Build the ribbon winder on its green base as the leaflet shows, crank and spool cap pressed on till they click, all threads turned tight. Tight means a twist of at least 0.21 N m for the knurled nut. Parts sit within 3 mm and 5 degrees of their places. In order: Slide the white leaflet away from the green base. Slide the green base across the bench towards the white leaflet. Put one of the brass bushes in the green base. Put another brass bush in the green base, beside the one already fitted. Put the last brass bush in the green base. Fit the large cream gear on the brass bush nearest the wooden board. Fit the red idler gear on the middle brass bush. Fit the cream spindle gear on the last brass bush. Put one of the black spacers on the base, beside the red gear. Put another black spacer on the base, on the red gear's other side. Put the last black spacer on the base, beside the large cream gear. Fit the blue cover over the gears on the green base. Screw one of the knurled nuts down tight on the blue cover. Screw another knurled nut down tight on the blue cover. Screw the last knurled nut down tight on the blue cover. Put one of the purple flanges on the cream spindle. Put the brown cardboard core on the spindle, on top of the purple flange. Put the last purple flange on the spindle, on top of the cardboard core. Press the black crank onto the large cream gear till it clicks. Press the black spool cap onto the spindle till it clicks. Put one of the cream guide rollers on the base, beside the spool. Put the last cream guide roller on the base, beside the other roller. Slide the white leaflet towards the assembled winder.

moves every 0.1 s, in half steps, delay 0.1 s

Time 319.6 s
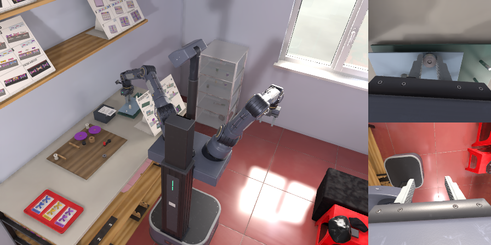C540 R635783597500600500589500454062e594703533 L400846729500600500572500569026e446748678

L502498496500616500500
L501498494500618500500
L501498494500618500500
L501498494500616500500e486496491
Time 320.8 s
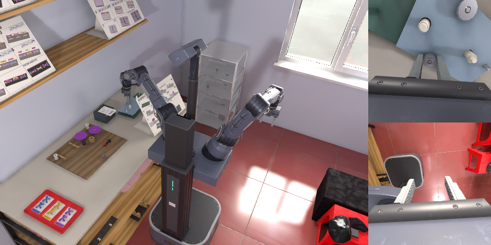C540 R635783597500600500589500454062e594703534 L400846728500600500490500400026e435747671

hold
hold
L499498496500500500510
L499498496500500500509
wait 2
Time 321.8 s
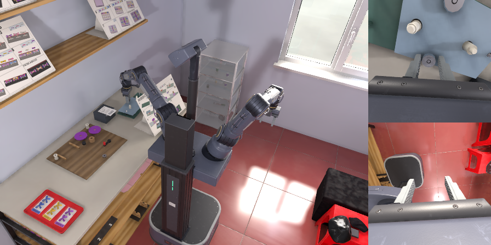C540 R635783597500600500589500454062e594703534 L400846728500600500488500401035e434747671

L502498499500408500500
L502498499500388500500
L502498499500386500500
L500498497500382500500
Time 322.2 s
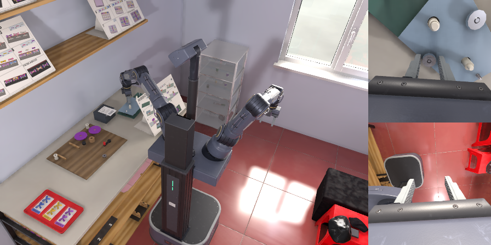C540 R635783597500600500589500454062e594703534 L400846728500600500551500414035e438747673

L500498497500382500500
L500498497500384500500
L502498499500382500500
L502498499500384500500e525506517
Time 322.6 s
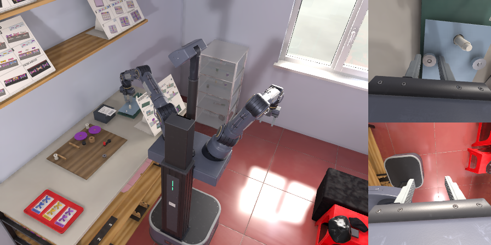C540 R635783597500600500589500454062e594703534 L400846728500600500599500483035e441747675

L500498497500384500500
L500498497500384500500
L499496498500384500500
L500496500500382500500
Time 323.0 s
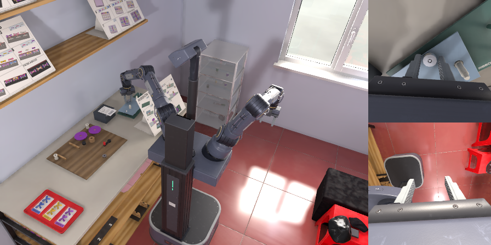C540 R635783597500600500589500454062e594704533 L400846728500600500577500563035e446749678

L500498497500386500500
L500498497500384500500
L500498497500384500500
L502498499500384500500
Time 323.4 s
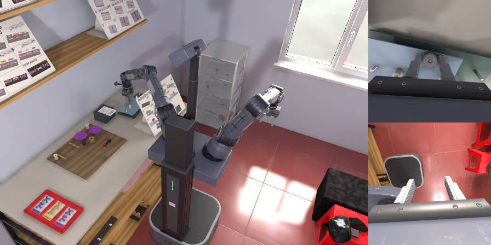C540 R635783597500600500589500454062e594704533 L400846728500600500503500600035e450750681

L500498497500384500500
L500498497500384500500
L500498497500384500500
L499498498500384500500
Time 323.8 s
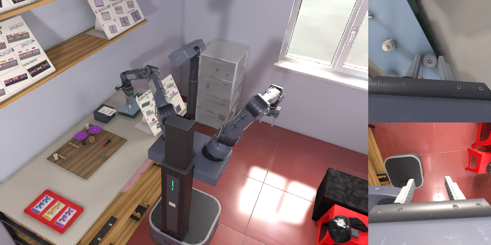C540 R635783597500600500589500454062e594704533 L400846728500600499427501568035e453752683

L499498498500390500484e519516513
L500498497501432502500
hold
hold
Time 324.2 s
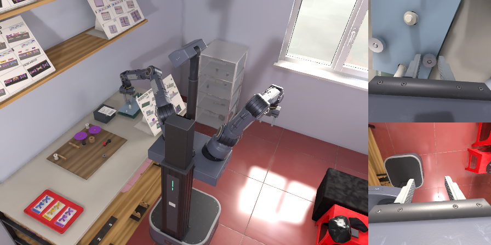C540 R635783597500600500589500454062e594703533 L400846728500600500401500512033e456754685

L499498498500500500500
L500498497
L500498497500508500500
L500498497500548500500
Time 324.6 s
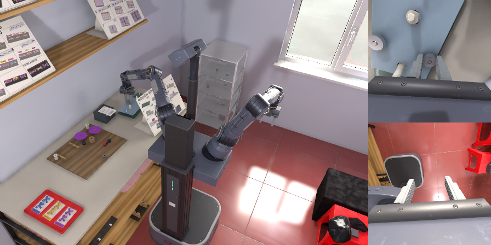C540 R635783597500600500589500454062e594703533 L400846728500600500401500512026e456754685

L500498497500592500490
L500498497500614500500
L500498497500616500500
L500498497499616498500
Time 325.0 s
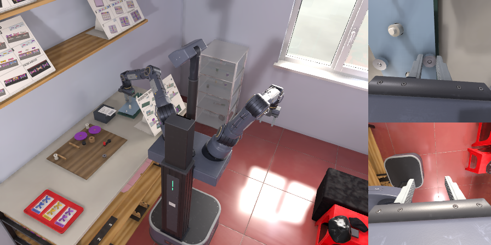C540 R635783597500600500589500454062e594703533 L400846728500600500428500570026e453752683

L502498496499618498500
L502498496500618500500
L502498496500618500500
L502498496499616498500
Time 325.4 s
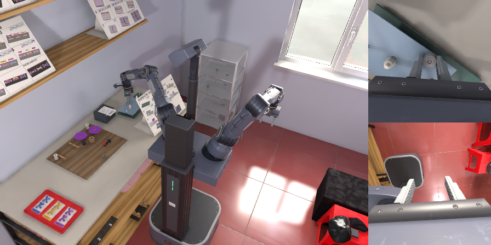C540 R635783597500600500589500454062e594703533 L400846729499600500506500600026e449749680

L502498496499614498500
L502498496500616500500
L502498496500618500500
L502498496500616500500e486496491
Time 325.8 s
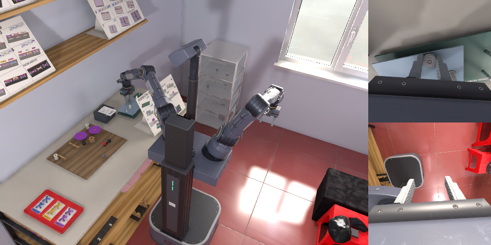C540 R635783597500600500589500454062e594703533 L400846729500600500579500561026e444748677

L501498494500618500500
L501498494500618500500
L501498494500618500500
L501498494498618501500
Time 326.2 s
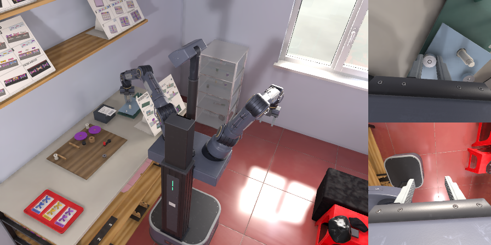C540 R635783597500600500589500454062e594703533 L400847729500600501596500471026e441747675

L501498494498620501500
L501498494500618500500
L499498496500618500500
L499498496500616500500
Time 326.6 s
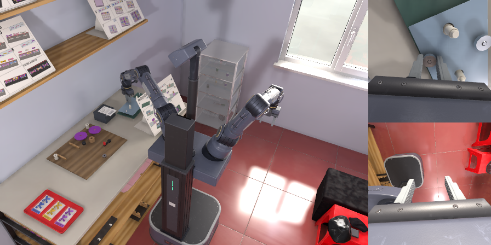C540 R635783597500600500589500454062e594703533 L400847729500600500549500413026e437747672

L499498496500608500500
L499498496500570500500
L500498497500526500500
hold
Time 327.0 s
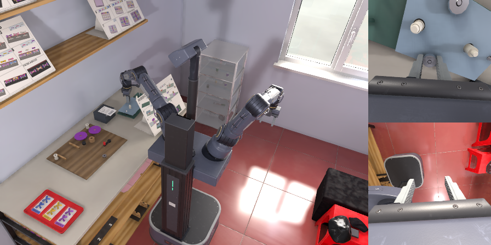C540 R635783597500600500589500454062e594703533 L400847728500600500489500401026e434748670

hold
L500498497500500500510
L499498496500500500509
hold
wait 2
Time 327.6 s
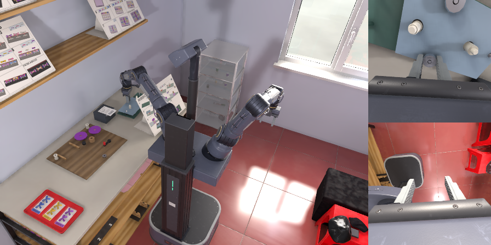C540 R635783597500600500589500454062e594703533 L400847728500600500488500401035e434748670

hold
L502498499500474500500
L502498499500428500500
L502498499500394500500
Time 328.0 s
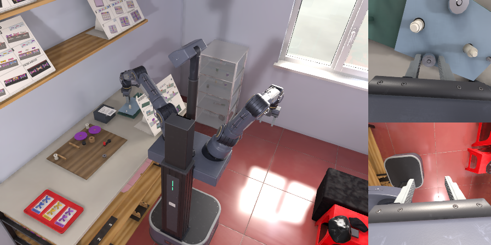C540 R635783597500600500589500454062e594703533 L400847728500600500511500401035e435748671

L502498499500384500500
L502498499500384500500e525500517
L500498497500382500500
L500496497500382500500
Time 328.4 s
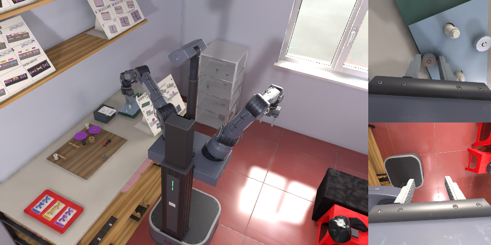C540 R635783597500600500589500454062e594703533 L400847728500600500582500443035e440747674

L499496498500384500500
L499498498500384500500
L500498497500382500500
L502498496500382500500
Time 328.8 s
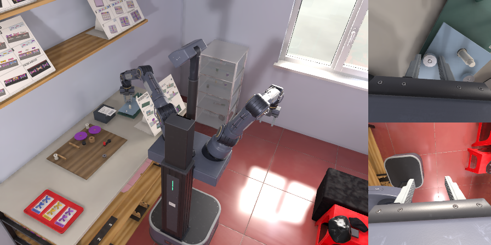C540 R635783597500600500589500454062e594703533 L400847728500600500594500535035e443748677

L500498497500384500500
L502498499500382500500
L500498500500382500500
L502498499500382500500
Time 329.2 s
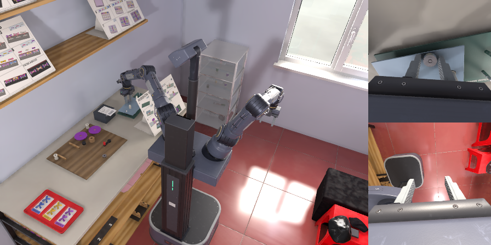C540 R635783597500600500589500454062e594703533 L400847728500600500544500590035e447749679

L500498497500386500500
L500498497502382499500
L499498498502384499500
L499498496500382500500e519514516
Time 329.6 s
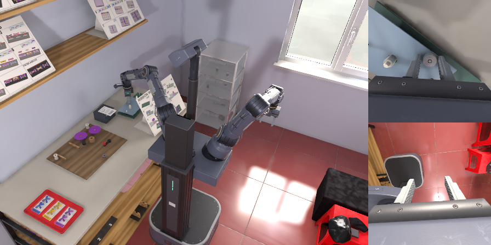C540 R635783597500600500589500454062e594703533 L400847728500600500451500587035e451751682

L500498497500384500500
L500498497500386500500
L500498497500382500500
L500498500500410500475
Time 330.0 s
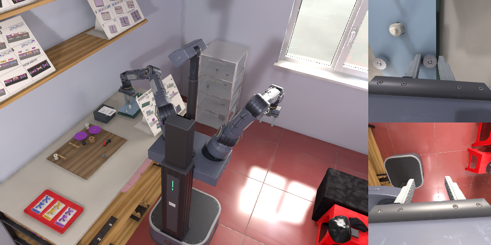C540 R635783597500600500589500454062e594703533 L400847728500600500405500532035e455753684

L499498498500454500500
L500498497
hold
hold
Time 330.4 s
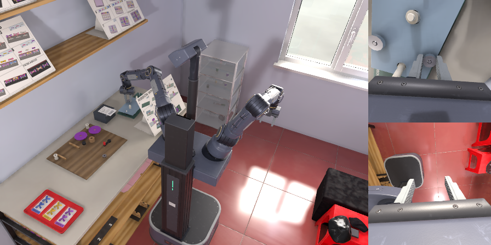C540 R635783597500600500589500454062e594703533 L400847728500600500401500512026e455754685

hold
L500498497500526500500
L500498497500570500500
L500498497500604500500
L500498497500614500500
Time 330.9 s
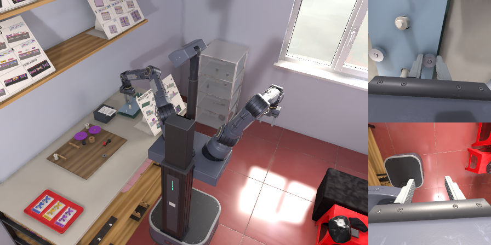C540 R635783597500600500589500454062e594703533 L400847728500600500415500552026e453753683

L500498497502616499500
L500498497502616499500e488492491
L502498496500616500500
L502498496501618502500
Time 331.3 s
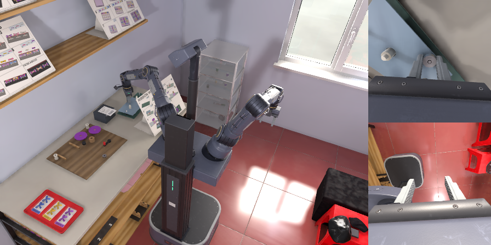C540 R635783597500600500589500454062e594703533 L400847729500600500483500598026e450751682

L502498496500618500500
L502498496500614500500
L500498497500614500500
L500498497500616500500
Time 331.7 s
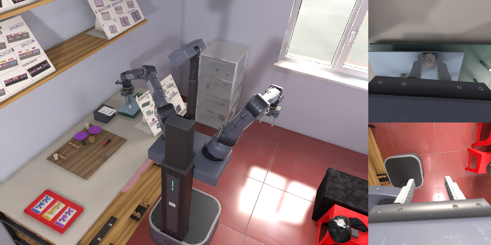C540 R635783597500600500589500454062e594703533 L400847728500600500571500571025e447749679

L500498497500616500500
L500498497500616500500
L500498497500616500500
L500498497500616500500
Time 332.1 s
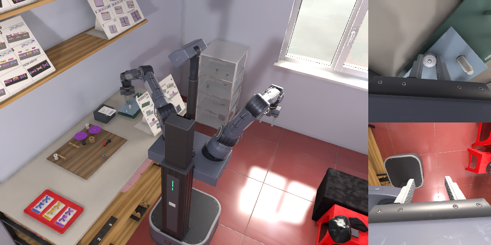C540 R635783597500600500589500454062e594703533 L400847728500600500600500494025e442748676

L500498497500600500500
L500498497500568500500
L500498497500542500500
L500498497500534500500
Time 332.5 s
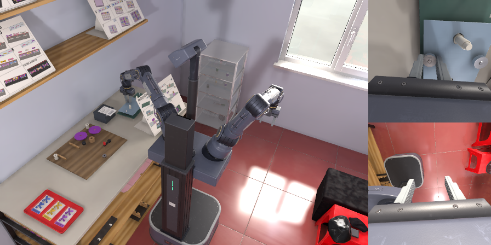C540 R635783597500600500589500454062e594703533 L400847728500600500586500449025e440748674

L500498497500532500500
L500498497500534500500
L500498497500526500500
L500498497500512500500
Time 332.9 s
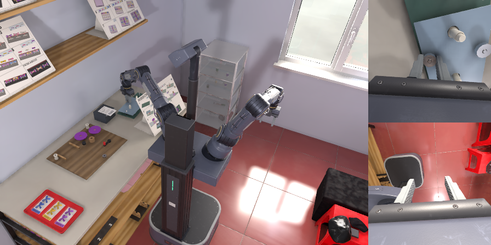C540 R635783597500600500589500454062e594703533 L400847728500600500574500433025e439748674

hold
hold
L502498496500516500500
L502498496500528500500
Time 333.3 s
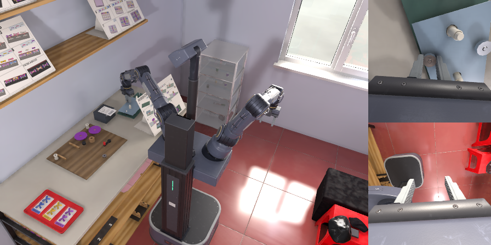C540 R635783597500600500589500454062e594703533 L400847728500600500571500430025e438748673

L502496496500534500500
L500496497500536500500
L502496496500536500500
L502496496500534500500
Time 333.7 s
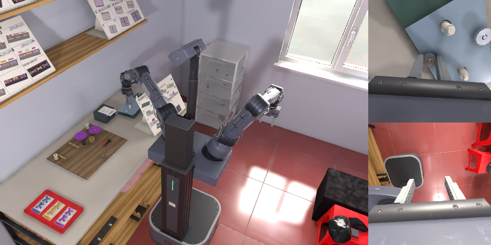C540 R635783597500600500589500454062e594703533 L400847728500600500553500415025e437747673

L500498497500500500500
hold
hold
hold
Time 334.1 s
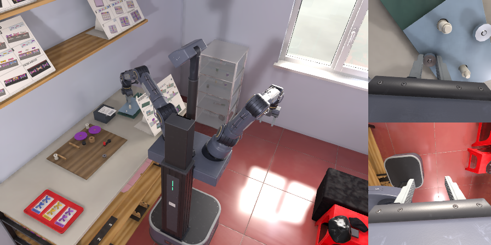C540 R635783597500600500589500454062e594703533 L400847728500600500553500415025e437748673

hold
L500498497500500500500
L500498497500510500500
L500498497500520500500
L500496497500518500500
hold
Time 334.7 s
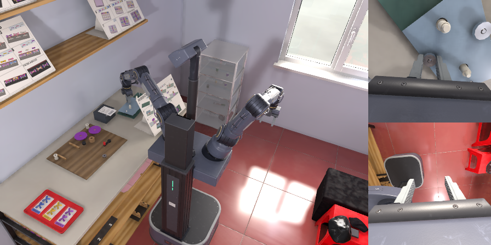C540 R635783597500600500589500454062e594703533 L399847728500600500547500412025e437748672

hold
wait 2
L503498498500504500510
hold
hold
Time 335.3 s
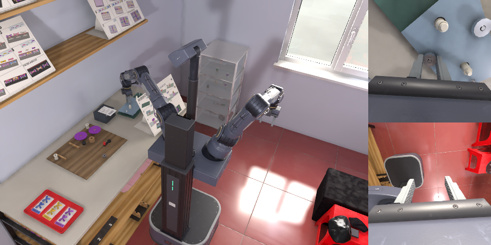C540 R635783597500600500589500454062e594703533 L400847728500600500545500411034e437748672

hold
L499496498
hold
hold
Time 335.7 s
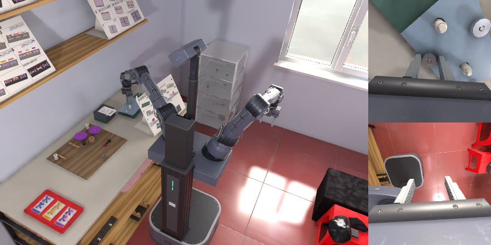C540 R635783597500600500589500454062e594703533 L400847728500600500544500410035e437748672

hold
L500474497
L500446497
L501418494
L501410487500498500506
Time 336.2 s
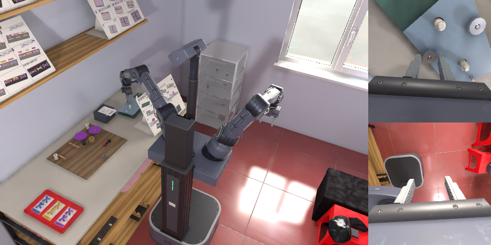C540 R635783597500600500589500454062e594703533 L400840728500600500544500410035e438742670

L497428470500492500500
L495460449500484500500
L492488432502474499500
L490500418502466499500
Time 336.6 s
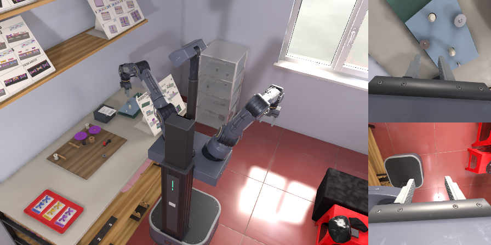C540 R635783597500600500589500454062e594703533 L399827721500600500551500414041e439731663

L488506402500460500500
L488506389499456498500
L487508385499456498500
L487508385500456500500
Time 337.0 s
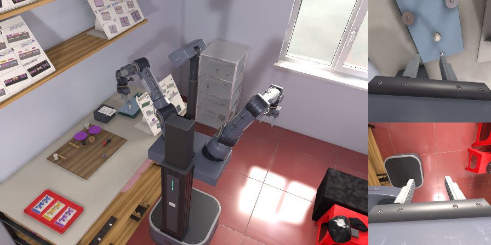C540 R635783597500600500589500454062e594703534 L396829700500600500574500433041e439722653

L486508383500456500500
L486508386500456500500
L485508385500456500500
L487508388499458498500
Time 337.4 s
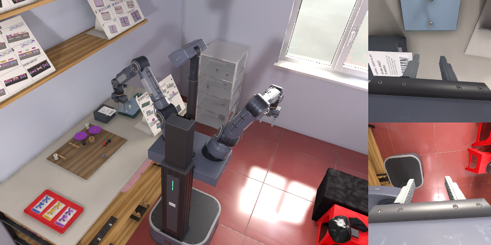C540 R635783597500600500589500454062e594703533 L393831676500600501592500461041e440716645

L487508385499458498500
L486508386500456500500
L487508388500456500500
L486508386500456500500
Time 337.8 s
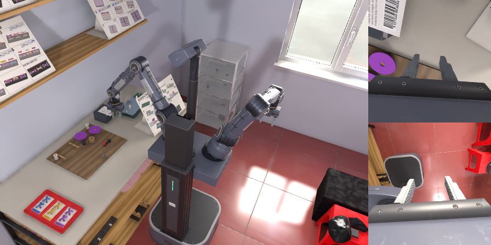C540 R635783597500600500589500454062e594703533 L390833649500600501600500496041e438714638

L487510385499456498500
L486510386499458498500
L486510386500456500500
L487508385498456501500
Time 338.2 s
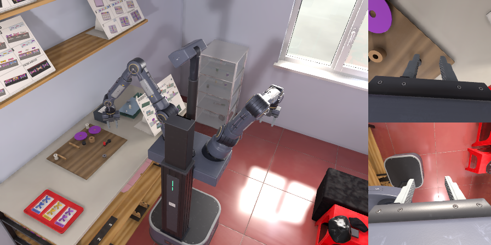C540 R635783597500600500589500454062e594703533 L387835628501600501597499524041e434715633

L489508387498456501500
L486508386500456500500
L485508392500458500500
L488508399500460500500
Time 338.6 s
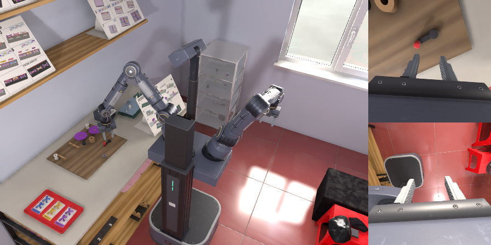C540 R635783596500600500589500454062e594703534 L384837604500600501584500554041e427719628

L491506417500460500500
L494506438500464500500
L494518448498476501500
L494532452
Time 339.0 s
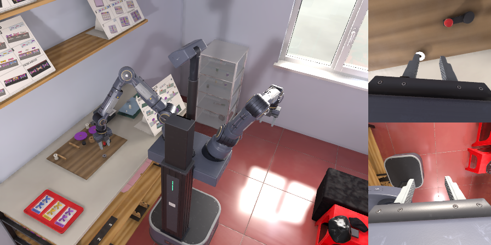C540 R635783596500600500589500454062e594703534 L382839588500600501567499575041e420724623

L496538468500498500500
L501532487
L500518497
hold
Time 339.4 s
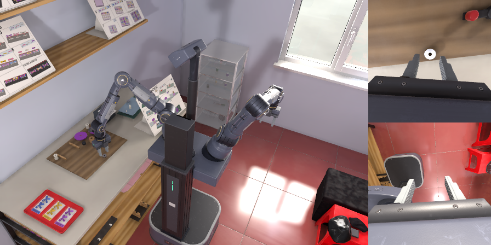C540 R635783596500600500589500454062e594703533 L382846582500600501565499576041e416729620

hold
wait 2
L501500502
L502500503
L502500503
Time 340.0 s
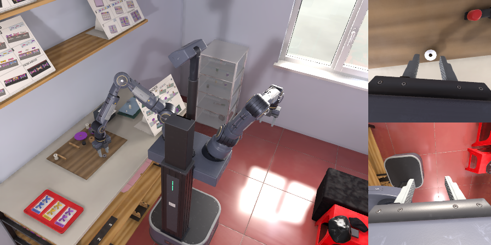C540 R635783596500600500589500454062e594703533 L382847582500600501565500576041e416729620

L501500502
hold
hold
L500512500
L500524500
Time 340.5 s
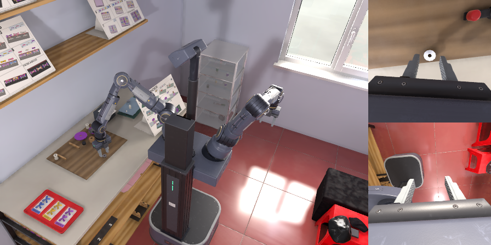C540 R635783596500600500589500454062e594703533 L382848583500600501565500576041e415729620

L503528500
L503526500497500500500
L503516500
hold
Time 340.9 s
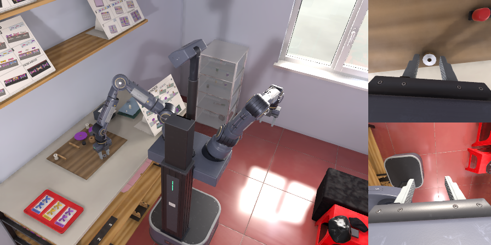C540 R635783596500600500589500454062e594703533 L382853583500600500565500576041e413733620

hold
L502498499500500500475
hold
hold
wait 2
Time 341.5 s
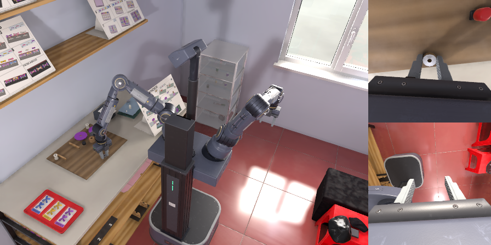C540 R635783596500600500589500454062e594703533 L382853582500600500565500576027e413733620

hold
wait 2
L500476507
L503456518501498502500
L507456540500494500500
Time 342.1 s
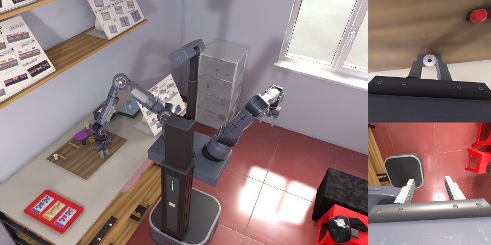C540 R635783596500600500589500454062e594703533 L382847585500600500564500577027e416729621

L512472563500490500500
L515484588500488500500
L519490603500486500500
L519492610502486499500
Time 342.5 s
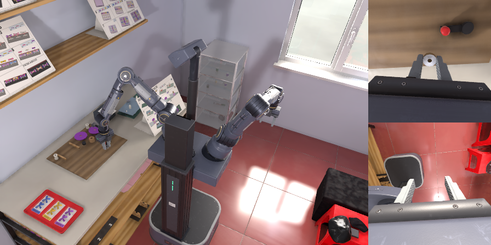C540 R635783596500600500589500454062e594703533 L385844604500600500557500582027e423724630

L520490615502486499500
L520492612500486500500
L520492615500484500500
L520492612502484499500
